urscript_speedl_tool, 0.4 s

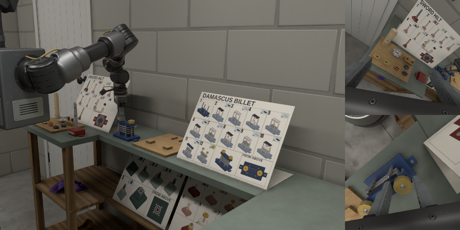R -256 391 1616, 0 100 0, -34 0 94, 41. L -836 131 1724, 60 64 48, 79 -36 -50, 110. Base. Camera 1306, 0 23 97, 100 -1 0

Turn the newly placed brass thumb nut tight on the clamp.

speedl(in_tool([0.000, -0.001, 0.000, 0.01, 0.00, 0.83]), a=5) # right
rq_move(255) # right
speedl(in_tool([0.000, 0.000, 0.000, 0.00, 0.00, 0.00]), a=5) # left
rq_move(0) # left
set_base([0.000, 0.000, 0.000])
